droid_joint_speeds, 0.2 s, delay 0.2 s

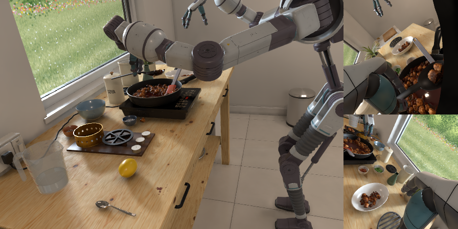R joints 73 57 -21 106 80 -92 -2, 682 -366 1214, 0 0 -100, 82 58 0, 119, tips 21 -14 152, 30 130 154, 6 130 155. L joints 91 39 -48 66 96 -94 -68, 831 295 1095, 5 3 -100, 0 100 3, 13, tips 22 -38 153, 30 -71 155, 6 -72 154. Torso joints 498. Base. Camera 211 1469 1461, 33 -84 -43, -94 -32 -10

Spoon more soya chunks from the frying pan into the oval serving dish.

[0.00, 0.00, 0.00, 0.01, 0.00, 0.00, 0.01, 0.00, 0.000, 0.000, 0.000, 0.000, 0.000, 0.000, 0.000, 0.000, 0.000, -0.14, 0.18, 0.06, 0.38, -0.17, 0.33, 0.70, 1.00, 0.000, 0.000, 0.000, 0.000, 0.000, 0.000, 0.000, 0.000, 0.000, 0.000, 0.000, 0.000, 0.00]
